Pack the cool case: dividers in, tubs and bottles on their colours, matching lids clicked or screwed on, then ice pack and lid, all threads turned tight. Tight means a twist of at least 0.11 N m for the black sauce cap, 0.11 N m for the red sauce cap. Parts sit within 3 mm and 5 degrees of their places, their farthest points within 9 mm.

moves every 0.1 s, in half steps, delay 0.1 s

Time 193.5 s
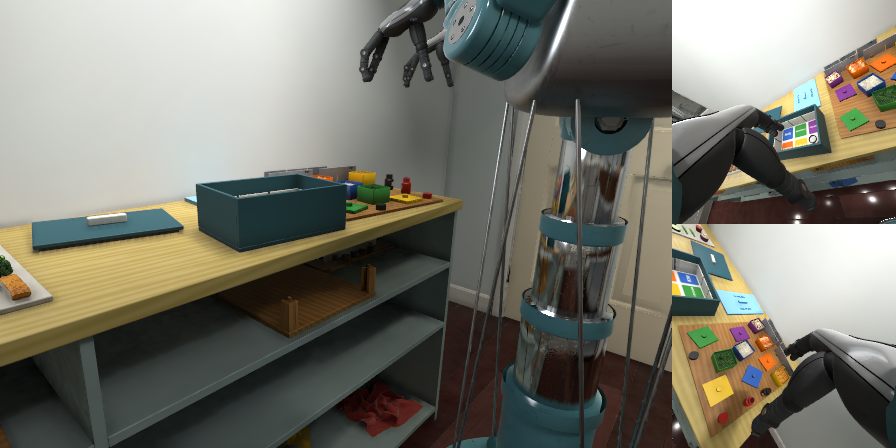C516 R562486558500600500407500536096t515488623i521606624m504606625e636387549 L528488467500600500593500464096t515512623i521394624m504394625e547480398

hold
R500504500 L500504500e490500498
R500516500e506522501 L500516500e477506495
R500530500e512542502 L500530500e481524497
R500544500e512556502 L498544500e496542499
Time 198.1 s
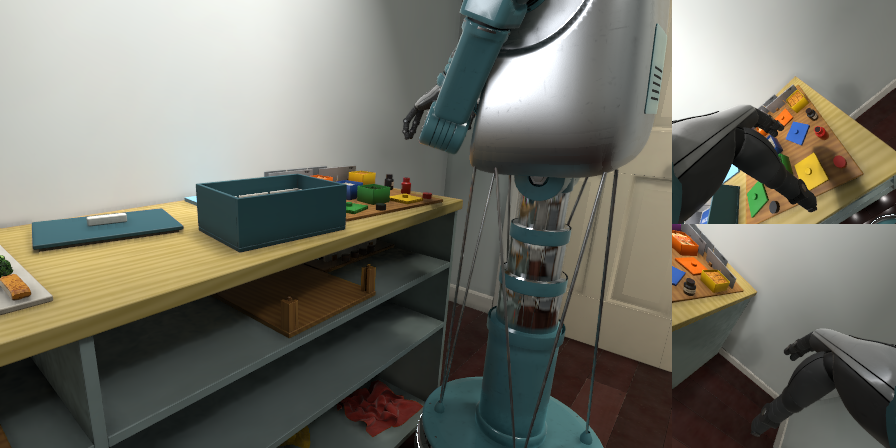C516 R628517628500600500425500566096t515488623i521606624m504606625e698423591 L564521555502600498575498434096t515512623i521394624m504394625e557513483

hold
hold
hold
hold
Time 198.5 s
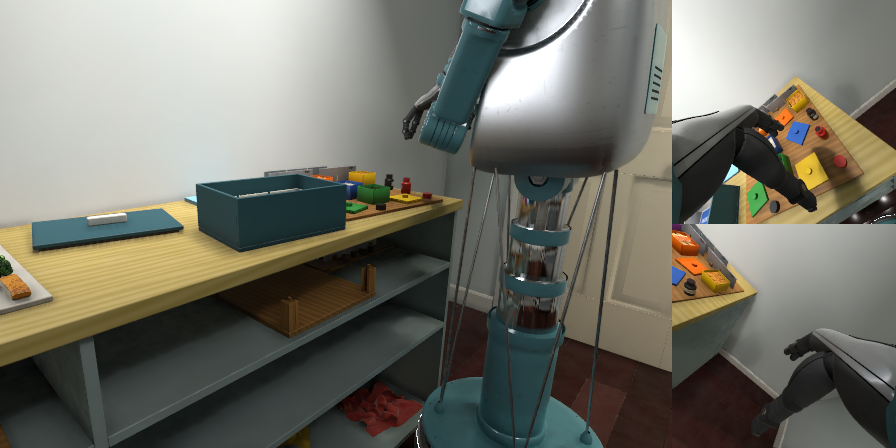C516 R627517627500600500425500566096t515488623i521606624m504606625e697423591 L563521554502600498575498434096t515512623i521394624m504394625e557513483

hold
Li501500500m501500500
Li502500500
Li502500500m502500500
hold
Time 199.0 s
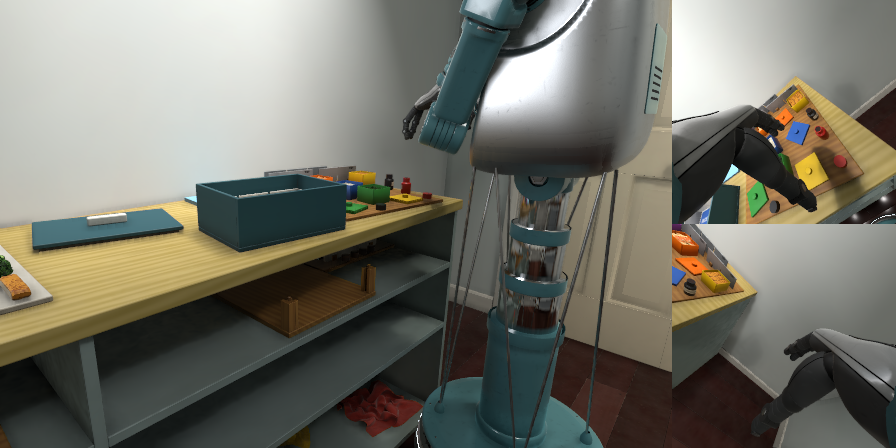C516 R627517628500600500425500566096t515488623i521606624m504606625e697423591 L563521554502600498575498434096t515512623i523395624m505394625e557513483

hold
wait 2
R490498503498496502500t500502501i500498501m500498500 L483500507t500498501i500505501m500502500e478494501
R479496505499490504500t500507501i500493501m500492500 L464500514500502502500t500493501i500511501m500508500e452486505
R463494510497484507500t500511501i500489501m500488500 L441500523502506502500t500488501i501514501m500512500e424476505
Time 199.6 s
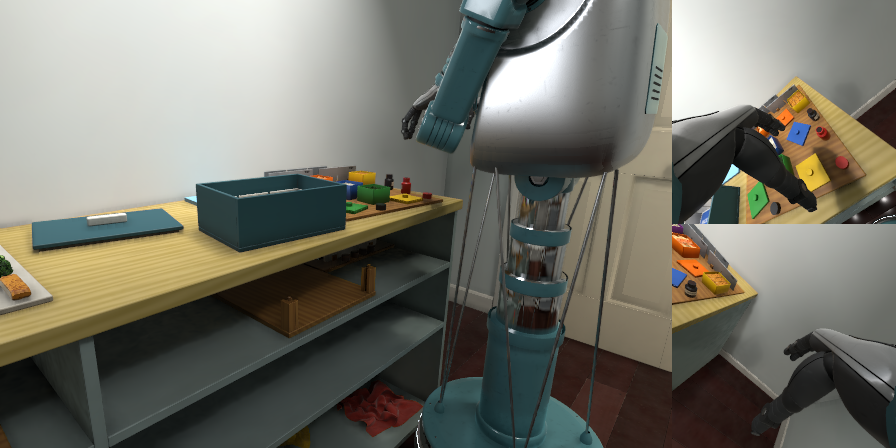C516 R626517628499600499424500565096t515489624i521604625m504605625e697422592 L561521555502600498575498434096t515511623i523398625m506395625e555512483

R453492513495478509500t500512500i500487500m500488500 L424502530502506502500t500487501i501512500m500512500e409466501
R448488516494476511500t500512500i500489500m500488500 L412500533502506502500i500511500m500512500e421466498
R444488516492476513500t500512500i500489500m500488500 L410500536503506504500i500511500m500512500e443474494
R436488518492474513500t500512500i500489500m500488500 L406500536505508503500t500497498i500510500m500512500
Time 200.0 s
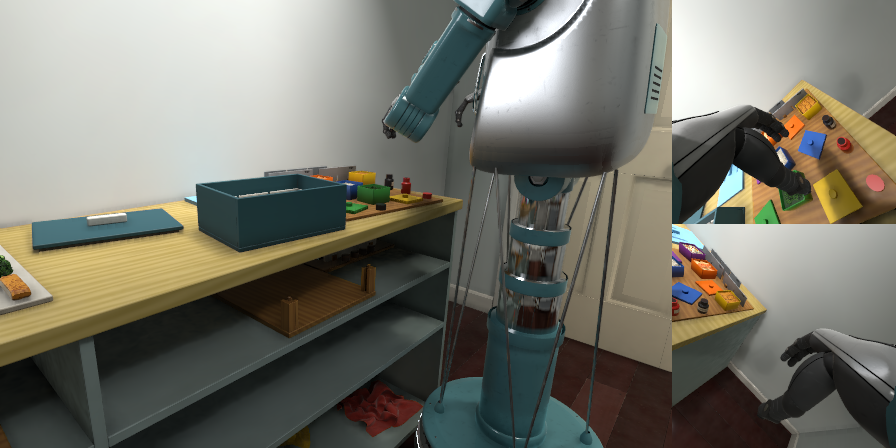C516 R616515631493600495415496552069t515505624i521588626m504589625e688418597 L545521562500600500572500430069t515496626i524415626m506411625e539506484

R430488519492470513500t500508500i500496500m500498500e355458530 L401500539505508503500t500492499i500504500m500506500
R428488517490468514500t501526496i500485498m500493498e370484525 L399502539505506503500t500490500i500503500m500505500
R428488517488468514500t500502500i500497500m500497500e404510522 L404502537505506503500t499500500m500501500
R434490516488470512500t501511498i500490498m500492499e438528521 L418500531505506503500t500487499i499509499m500509498
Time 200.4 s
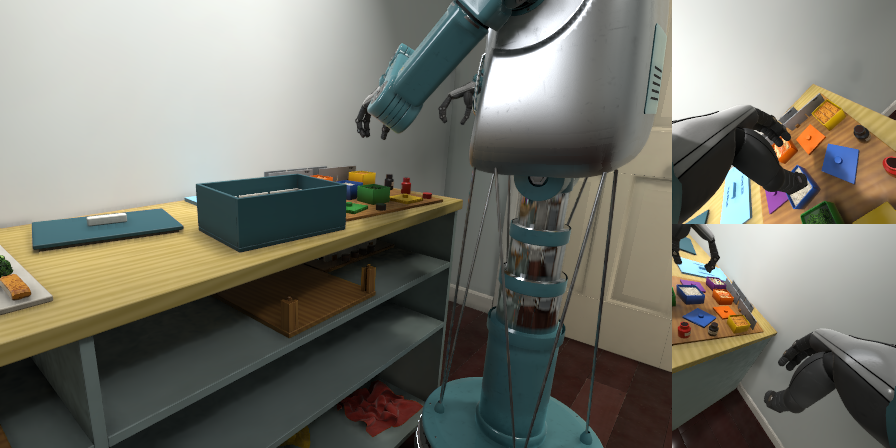C516 R601512634486598486406491533037t516524623i521574625m504580624e659409603 L525522570498600502568503427052t515489625i524422626m506421625e530501484

R442490515487474510500t499490502i500505501m500500501e456534519 L433500526502506502500t500498500i500501500m500502500
R451492513491478507500t500492501e468534517 L448500520502504502500t500496500
R459492512493482505500i500506501e480530513 L466500513
R469494509495486505500t500497500e488528512 L481500507t500499500
